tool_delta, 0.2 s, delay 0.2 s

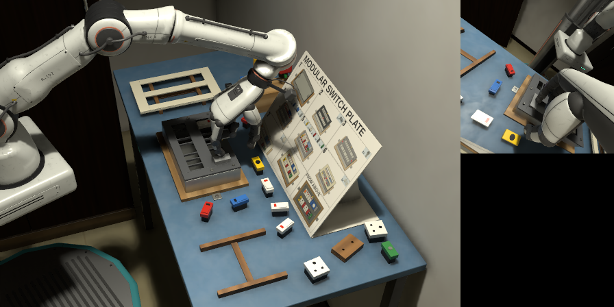R 8 1057 1189, 6 100 1, -95 6 -31, 39, tips 22 25 176, 21 108 178, 9 61 105, -14 57 94, -30 55 85. Base. Camera 1155, 0 67 74, 100 1 0

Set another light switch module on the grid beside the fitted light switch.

R518494473501503497499t499500500i500500500m501500499r500500500l500500500
